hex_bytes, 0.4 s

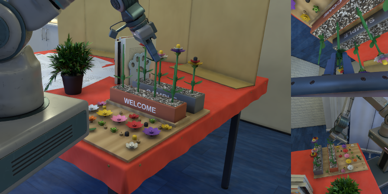R 43 219 1002, 49 86 16, -30 0 95, 14. Base. Camera 442, 1 34 94, 100 -4 0

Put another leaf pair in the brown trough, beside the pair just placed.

91B8009EB7B6802781E88800800800
